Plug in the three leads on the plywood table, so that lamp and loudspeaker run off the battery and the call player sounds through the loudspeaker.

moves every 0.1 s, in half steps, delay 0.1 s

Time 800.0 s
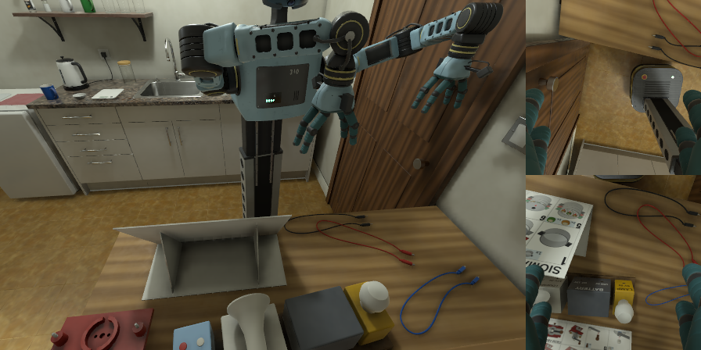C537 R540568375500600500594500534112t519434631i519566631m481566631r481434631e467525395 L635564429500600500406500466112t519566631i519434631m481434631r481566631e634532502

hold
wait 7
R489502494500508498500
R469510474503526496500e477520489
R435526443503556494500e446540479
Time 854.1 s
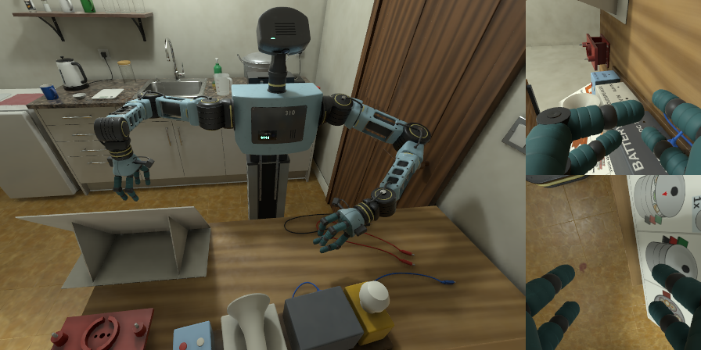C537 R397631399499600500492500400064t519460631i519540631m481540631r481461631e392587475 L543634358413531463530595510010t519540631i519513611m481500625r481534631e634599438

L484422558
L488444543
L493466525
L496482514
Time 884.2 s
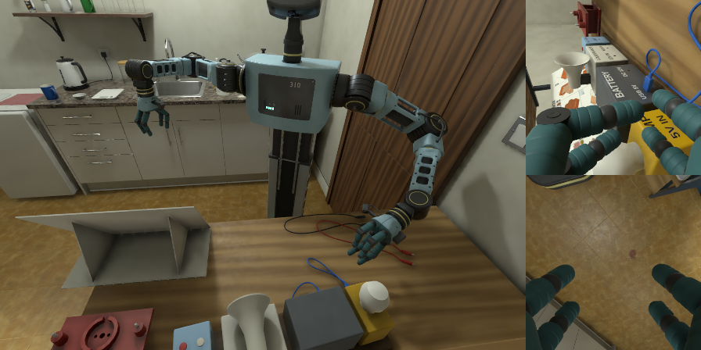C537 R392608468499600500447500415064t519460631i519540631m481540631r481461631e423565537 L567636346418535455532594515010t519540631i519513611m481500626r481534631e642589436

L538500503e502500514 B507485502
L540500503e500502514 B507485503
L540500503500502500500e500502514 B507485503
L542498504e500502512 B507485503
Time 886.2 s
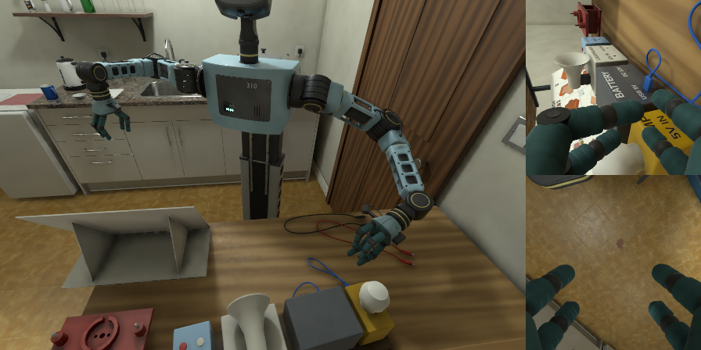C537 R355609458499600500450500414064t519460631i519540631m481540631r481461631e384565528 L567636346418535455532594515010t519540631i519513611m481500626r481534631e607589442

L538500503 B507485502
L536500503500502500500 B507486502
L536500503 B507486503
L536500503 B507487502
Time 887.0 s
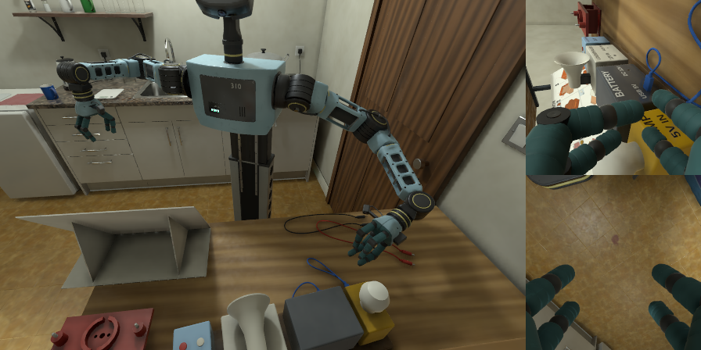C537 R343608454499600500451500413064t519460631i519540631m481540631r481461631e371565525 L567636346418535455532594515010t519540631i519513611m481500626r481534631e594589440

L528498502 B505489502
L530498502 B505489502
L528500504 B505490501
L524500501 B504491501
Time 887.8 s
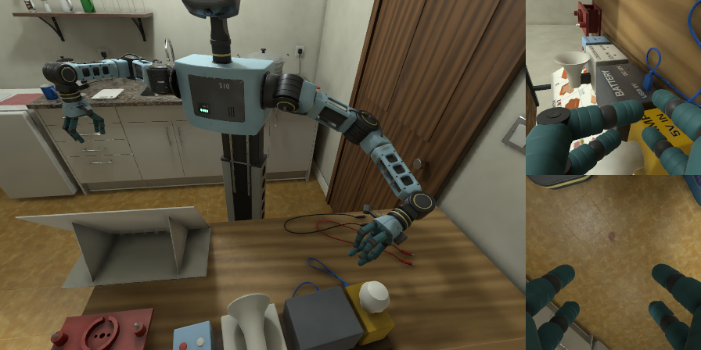C537 R334608452499600500452500412064t519460631i519540631m481540631r481461631e361565522 L568636346418535455532594515010t519540631i519513611m481500626r481534631e585589436

L516498502 B503494501
L516498502 B503495501
L514500502 B502495501
L512500500 B502496501
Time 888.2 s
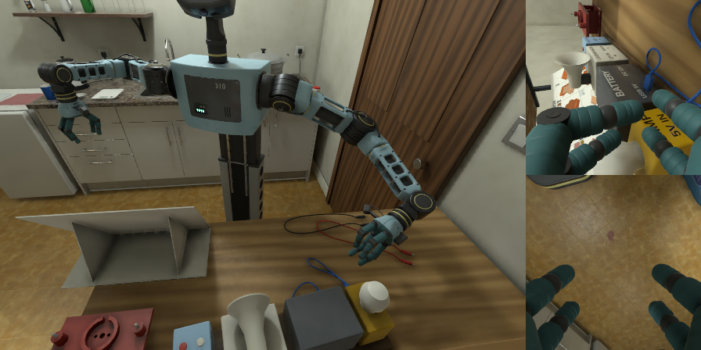C537 R331608451499600500452500412064t519460631i519540631m481540631r481461631e358565522 L568635346418535455532594515010t519540631i519513611m481500626r481534631e582589434

L510500501 B502497500
B501497500
L506500501
L504498503 B500499500
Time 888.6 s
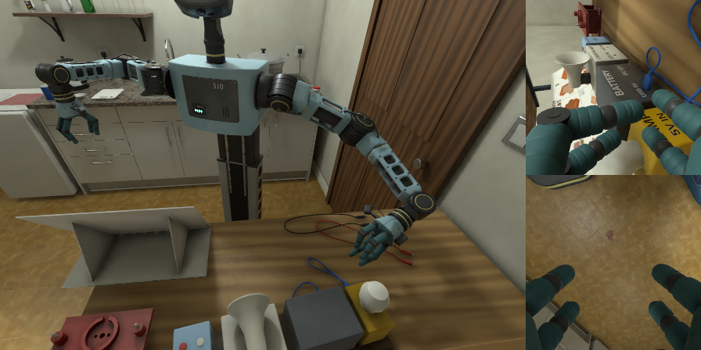C537 R329608450499600500452500412064t519460631i519540631m481540631r481461631e356565521 L568636345418535455532594515010t519540631i519513611m481500626r481534631e581589433

hold
hold
hold
hold
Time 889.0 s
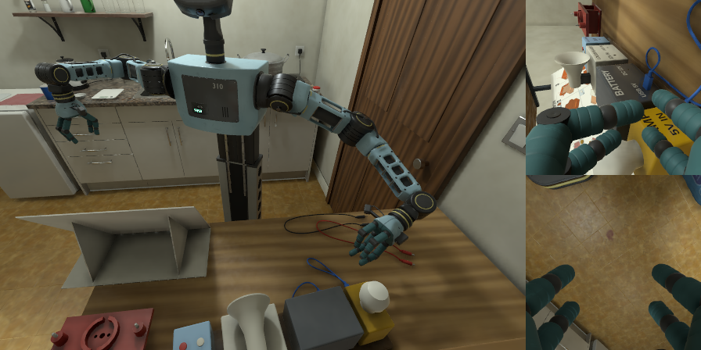C537 R329608450499600500452500412064t519460631i519540631m481540631r481461631e356565521 L568636346418535455532594515010t519540631i519513611m481500626r481534631e580589433

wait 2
L499502504502500498500
L501512508511502493500e500502500
L504526517522504485500e500502502
L513542526536504474500e498504502
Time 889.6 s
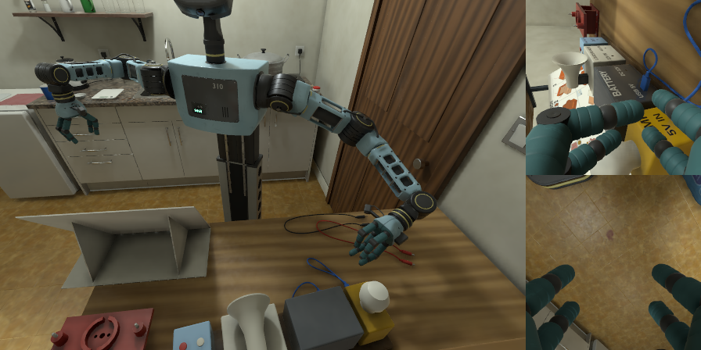C537 R329608450499600500452500412064t519460631i519540631m481540631r481461631e356565521 L568637346418537457533593517010t519540631i519513611m481500626r481534631e581589433

L526556534547502462500e497504504
L547564539557494451500e497506504
L571566542563484438500e499506506
L599560541564472428500e499506506
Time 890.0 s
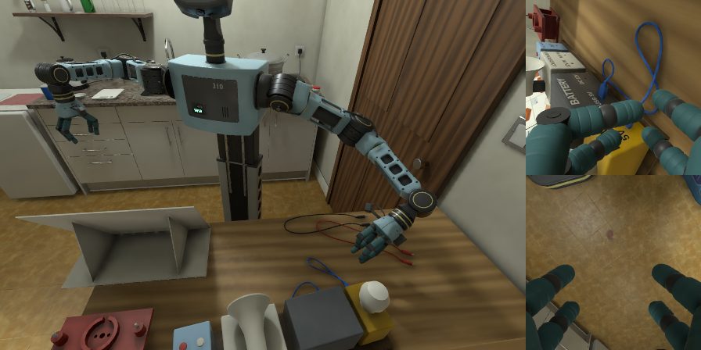C537 R329608450499600500452500412064t519460631i519540631m481540631r481461631e356565521 L573646352427561469550578538010t519540631i519513611m481500626r481534631e580589434

L626548539561460419500e497506508
L647530535556450415500e495508507
L657508533546442413500e497508506
L656488529533438416500e497508508
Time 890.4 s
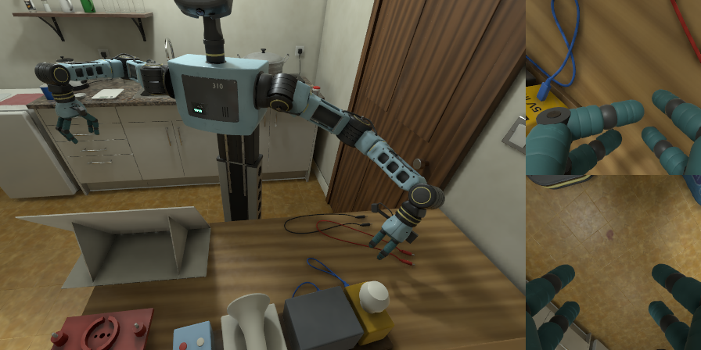C537 R329608450499600500452500412064t519460631i519540631m481540631r481461631e356564521 L592654358464592484562537569010t519540631i519513611m481500626r481534631e580591435

L642474525522440422500e499504508
L620466522513448435500e499504506
L590468518507460450500e499502504
L557476512504476468500e499500504
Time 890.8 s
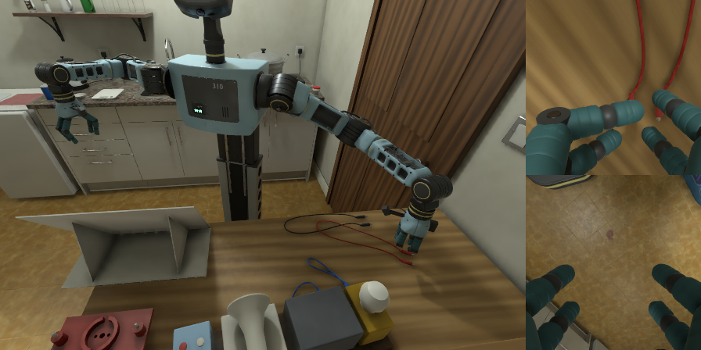C537 R329608450499600500452500412064t519460631i519540631m481540631r481461631e356565521 L614651362504600491546506588010t519540631i519513611m481500626r481534631e579592436

Le500500500
L512494504501494490500
hold
hold
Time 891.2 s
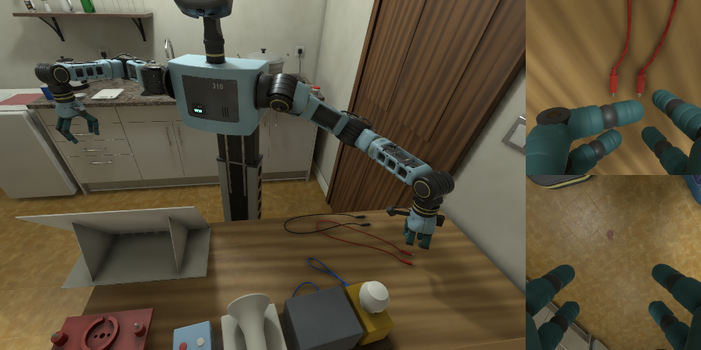C537 R329608450499600500452500412064t519460631i519540631m481540631r481461631e356565521 L620649363515599493539500592010t519540631i519513611m481500626r481534631e579592436

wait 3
L498498500
L498500500
hold
L498500500
hold
hold
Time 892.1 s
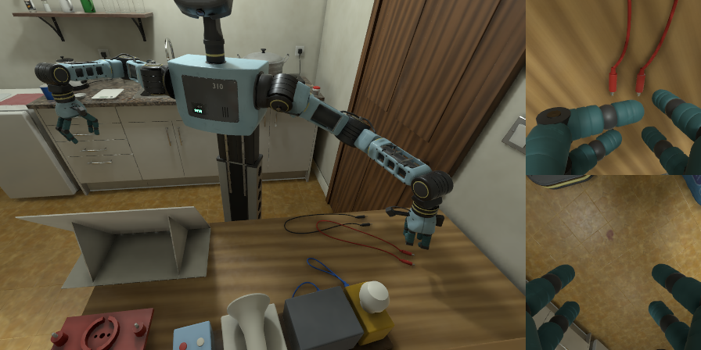C537 R329608450499600500452500412064t519460631i519540631m481540631r481461631e356565521 L620649363516598493539500592010t519540631i519513611m481500626r481534631e579592436

Lt500497491i500481501m500479499r500499487
Lt500489481i500467498m500471487r500494482
Lt500489482
Lt500491486m500486487r500494487
Lt500492493m500498491r500494492
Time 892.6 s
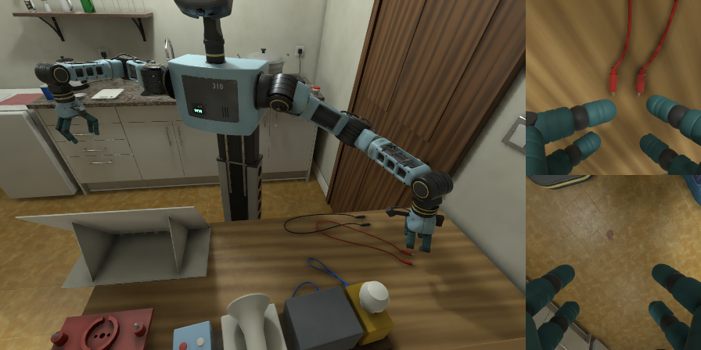C537 R329608450499600500452500412064t519460631i519540631m481540631r481461631e356565521 L620649363516598493539500592025t519531616i519489611m481478618r481529617e579592436

Lt500492496m500505494r500493495
Lt500497498m500506497r500498498
Lt500496499m500502498r500497499
Lt500499499i500501499m500501499
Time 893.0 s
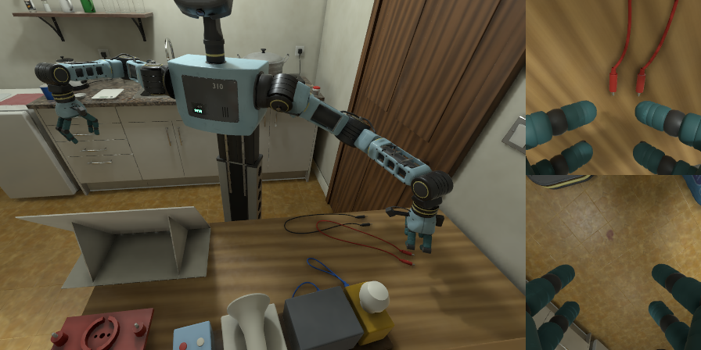C537 R329608450499600500452500412064t519460631i519540631m481540631r481461631e356565521 L620649363516598493539500592025t519522609i519480609m481477610r481523609e579592436

Lt500496498i500505497m500505497r500494497
Lt500499499i500502499m500502499r500498499
Lt500497498i500505497m500506497r500494497
Lt500500501i500497501m500500501r500500501
Li500497502
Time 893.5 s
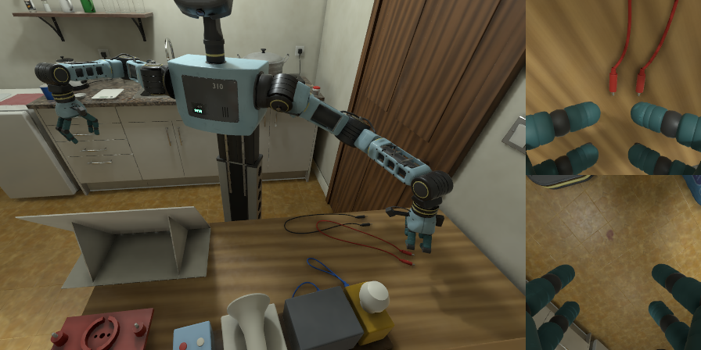C537 R329608450499600500452500412064t519460631i519540631m481540631r481461631e356565521 L620649363516598493539500592019t519519607i519484607m481482607r481518607e579592436

Lt500501502m500498502r500502502
hold
hold
L496510501501500504500t500499499i500502499m500502499r500498499
L492524503505502511500t500494497i500508496m500508496r500492496
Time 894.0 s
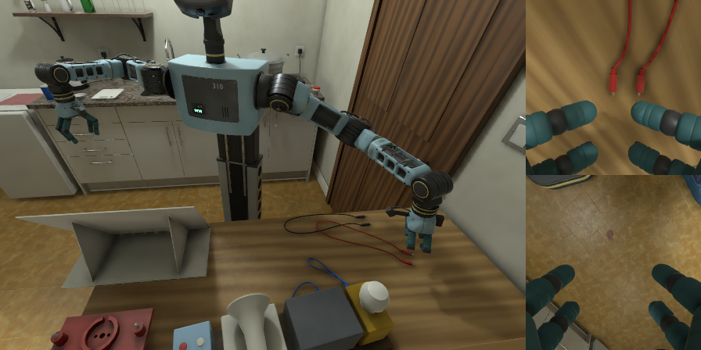C537 R329608450499600500452500412064t519460631i519540631m481540631r481461631e356565521 L620649363516598493539500592023t519520609i519481609m481481609r481520609e579592436

L485548506508502519500t500497498i500504498m500504498r500496498
L481568510512502528500t500494497i500510495m500509495r500490495
L476586511514502532500t500499500i500502500m500501500r500499500
L476592513514502532500t500501503i500497503m500497503r500503503
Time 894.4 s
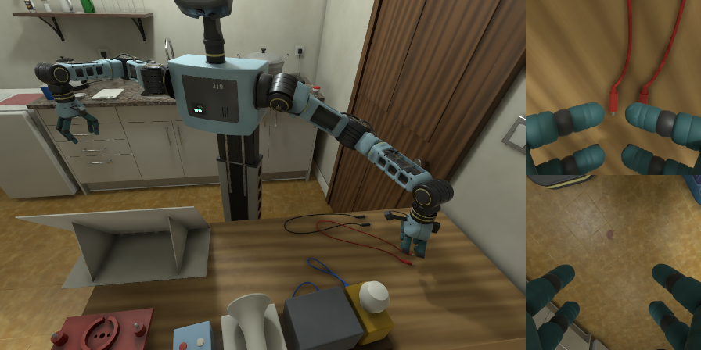C537 R329608451499600500452499412064t519460631i519540631m481540631r481461631e356565521 L617657364506600498540500592011t519515606i519488606m481487605r481513606e579593433

L480588512510502528500t500503503r500505504
L485578508508502519500t500502502m500496503
L489562505i500498501
L494546503
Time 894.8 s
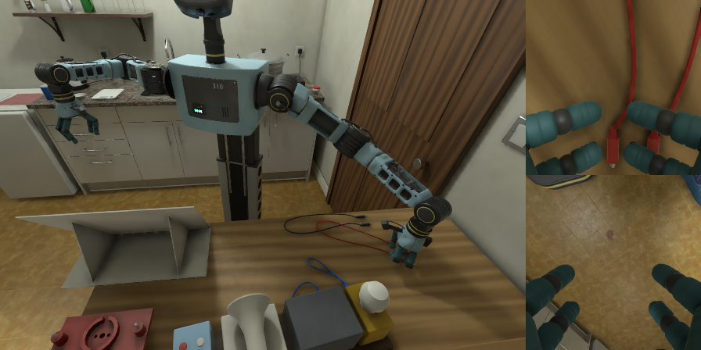C537 R329608450499600500452500412064t519460631i519540631m481540631r481461631e356565521 L614670365491600504541500591016t519517609i519484609m481484609r481516609e576595424

L498532502502500502500
L500520500
L500510500
hold
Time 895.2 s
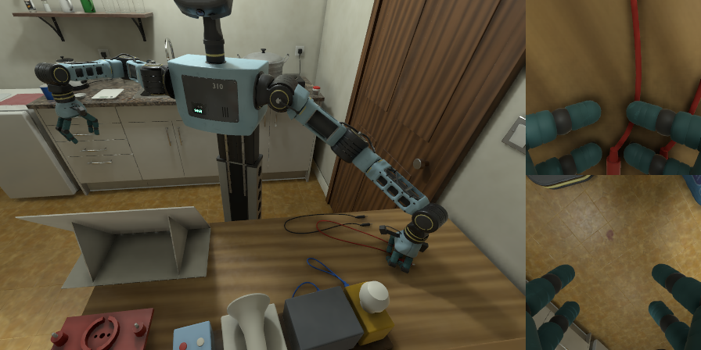C537 R329608450499600500452500412064t519460631i519540631m481540631r481461631e356565521 L613675366490599505541500591017t519517609i519484609m481484608r481516609e573597419

hold
Lr500501501
hold
Lm500499501
Lt500495500i500505500m500504501r500496501
hold
Lt500495500i500505500m500504501r500496501
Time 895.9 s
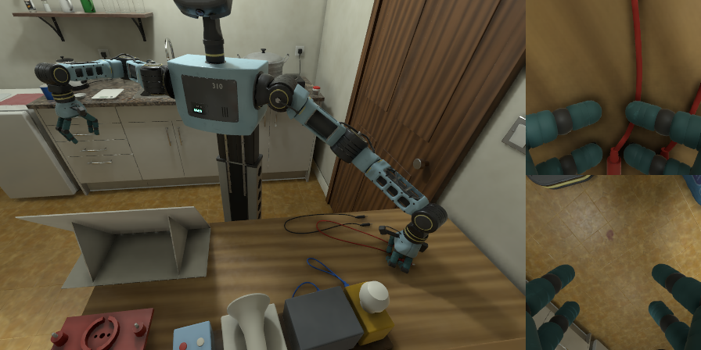C537 R329609451499600500452500412064t519460631i519540631m481540631r481461631e356565521 L613675365490599505541500591013t519515609i519485609m481485608r481515608e573597419

Lt500495500i500505500m500504501r500496501
Lt500495500i500505500m500504501r500496501
Lt500495500i500505500m500504501r500496501
Lt500495500i500505500m500504501r500496501
